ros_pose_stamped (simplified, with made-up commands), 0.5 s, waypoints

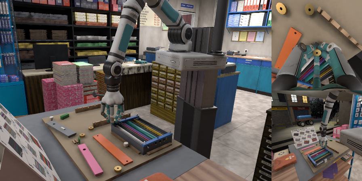R 507 195 78, 0 0 -100, -100 -2 0, 22, tips 0 -18 147, 18 -6 147, 12 16 147, -12 16 147, -18 -6 147. Base. Camera 689 1080 485, -30 -91 -27, -95 31 2
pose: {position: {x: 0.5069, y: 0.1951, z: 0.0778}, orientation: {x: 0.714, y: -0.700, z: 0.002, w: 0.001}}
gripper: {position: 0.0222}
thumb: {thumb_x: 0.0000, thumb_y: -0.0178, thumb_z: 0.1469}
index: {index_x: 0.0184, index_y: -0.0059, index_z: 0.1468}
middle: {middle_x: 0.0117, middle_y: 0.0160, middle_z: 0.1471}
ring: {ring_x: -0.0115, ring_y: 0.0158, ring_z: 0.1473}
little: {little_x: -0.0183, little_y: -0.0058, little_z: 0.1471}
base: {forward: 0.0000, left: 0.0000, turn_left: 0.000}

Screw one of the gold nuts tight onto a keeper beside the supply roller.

pose: {position: {x: 0.5069, y: 0.1951, z: 0.0778}, orientation: {x: 0.280, y: -0.960, z: 0.001, w: 0.003}}
gripper: {position: 0.0043}
thumb: {thumb_x: 0.0000, thumb_y: -0.0058, thumb_z: 0.1400}
index: {index_x: 0.0011, index_y: -0.0002, index_z: 0.1367}
middle: {middle_x: 0.0003, middle_y: 0.0012, middle_z: 0.1367}
ring: {ring_x: -0.0005, ring_y: 0.0009, ring_z: 0.1363}
little: {little_x: -0.0007, little_y: -0.0002, little_z: 0.1364}
base: {forward: 0.0000, left: -0.0001, turn_left: 0.000}
